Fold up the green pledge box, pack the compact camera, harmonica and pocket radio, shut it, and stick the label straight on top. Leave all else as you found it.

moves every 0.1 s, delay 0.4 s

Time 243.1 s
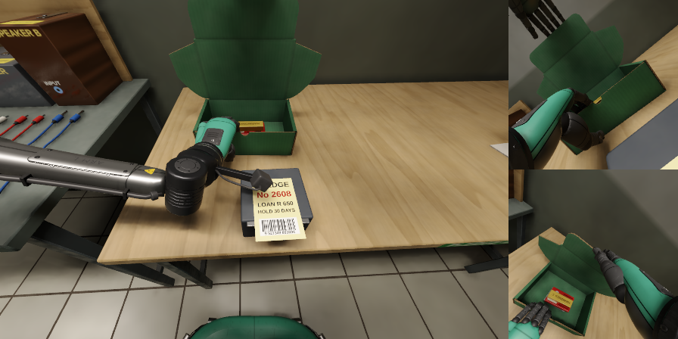C550 R501516343501600510500490600029t556604574i527643596m504653602r482645598l460624584e573500280 L493571330508581558489559420039t515480624i521425626m504426625r488425621l473423609e404521273 E500530

R500524500517500500500i500499502l500498503 Li500501500
R501527500516501500500i500499502r501499501l501497504
R500528502514500501500
R500529506511500501500r501498503l500496505 Li500502499
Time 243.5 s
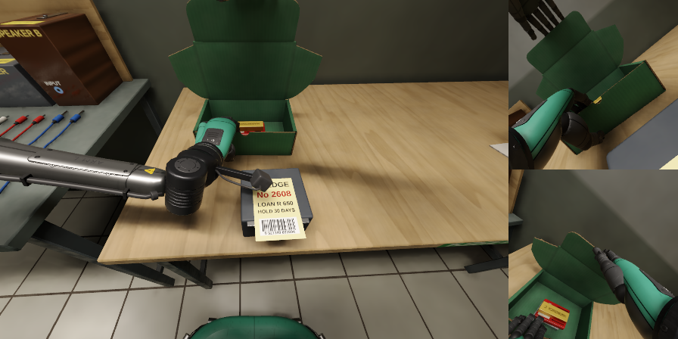C550 R501523343501593538500462593029t556604574i527644596m504653602r482646597l460626582e582504280 L493571330508581558489559420039t515480624i521425626m504426625r488425621l473423609e404521273 E500530

R501529508505500500500r500497503l500495506
R501530508499500500500i500495506r500496505l500494507e500509503
R501527508i500495506r500496505l500494507 Li501502500
R501522505i500496504r500498503l500493507
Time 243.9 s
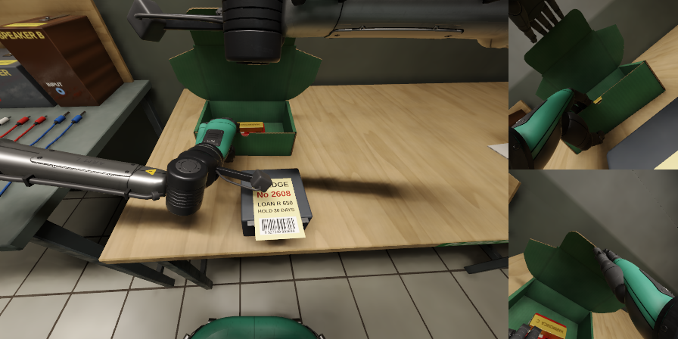C550 R501529343501578562500438578031t556604574i527647593m504654601r482647595l460627580e586508280 L493572330508581558489559420040t515480624i521425626m504426625r488425621l473423609e404522274 E500530

R501522504i500497503r500499500
R500522505i500500501r500501499
R500520508r500502498
R501517509i500500499r500501499e498505502 Li499500500
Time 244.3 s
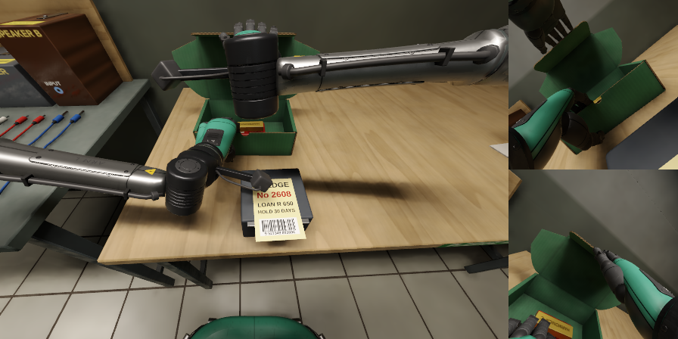C550 R501539345501576565500435576028t556604574i527643598m504653602r483644599l460624584e586511281 L493572330508581558489559420039t515480624i521427625m504426625r488425621l473423609e404521273 E500530

R501515510i500497503l501499502 Li499500501
R501514511i500499500l500502499
R501513512i500500499m500498503l500503497
R501511511i500501498m500497504l500503496
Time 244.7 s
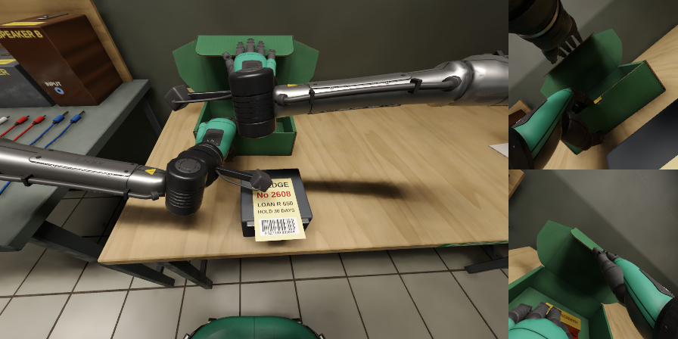C550 R501546347500576565500435576029t556604574i527644597m504655600r482646597l460619588e586516282 L493571330508581558489559420039t515480624i522427625m504426625r488425621l473423609e404521273 E500530

R501507508i500501498
Ri500501497m499496505 Li500501499
Ri500501497m499495506
Ri500501496
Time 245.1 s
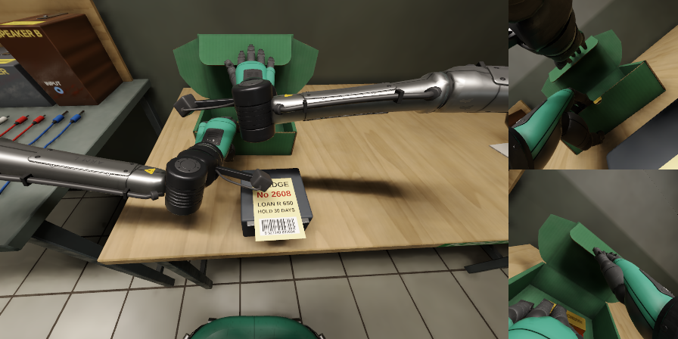C550 R501551350500576565500435576030t556604574i527642599m505657598r483645597l460621587e585517283 L493571330508581558489559420039t515480624i521426626m504426625r488425621l473423609e404521273 E500530

R500501500m499494507
R500494492i500501496m499493508
R500484484i500501500m499492509 L500497500
R500470483496501500500m499491510e503483495 L500484502
